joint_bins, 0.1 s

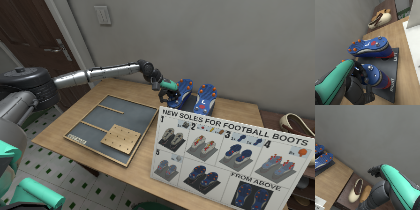R joints -2 128 37 88 117 -77 21, 480 -335 551, 0 0 -100, 100 0 0, 96, tips 15 -12 123, 21 106 124, 4 106 125, -13 107 122, -28 104 102. L joints 84 49 -88 89 94 -47 -20, 564 140 132, -1 1 -100, -57 82 1, 11, tips 18 -28 107, 18 -64 108, 7 -43 65, -10 -40 58, -22 -40 52. Torso joints 259. Base. Head 20 39. Camera 128 29 555, 66 27 -71, 34 -94 -4

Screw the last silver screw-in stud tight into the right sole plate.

128 128 128 128 128 128 128 255 128 128 128 128 128 128 128 128 128 128 128 128 128 128 128 131 129 124 138 96 125 181 41 128 128 128 128 127 128 128 128 128 128 126 131 128 128 128 128 128 128 128 128 128
